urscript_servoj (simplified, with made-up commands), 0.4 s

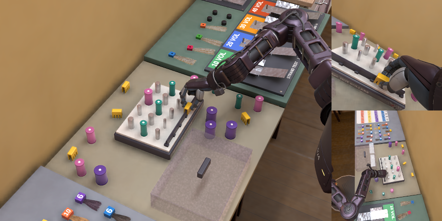R joints 115 81 -126 130 38 -59 96, 468 -297 71, 25 17 -95, 88 -44 16, 15, tips 13 24 105, 20 52 105, 5 52 105, -8 34 48, -18 34 43. Torso joints 548. Base. Camera 492 725 1049, 4 -71 -70, -100 -4 -1
servoj([2.0084, 1.4181, -2.1980, 2.2687, 0.6667, -1.0353, 1.6806])
rq_move(207)
set_thumb([0.013, 0.024, 0.105])
set_index([0.020, 0.052, 0.105])
set_middle([0.005, 0.052, 0.105])
set_ring([-0.008, 0.034, 0.048])
set_little([-0.018, 0.034, 0.043])
set_torso([0.548])
set_base([0.000, 0.000, 0.0000])

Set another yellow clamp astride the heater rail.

servoj([2.0831, 1.4139, -2.1265, 2.2134, 0.8338, -1.0646, 1.5457])
rq_move(189)
set_thumb([0.013, 0.023, 0.104])
set_index([0.020, 0.056, 0.105])
set_middle([0.005, 0.056, 0.105])
set_ring([-0.008, 0.034, 0.051])
set_little([-0.018, 0.033, 0.046])
set_base([0.000, 0.000, 0.0001])
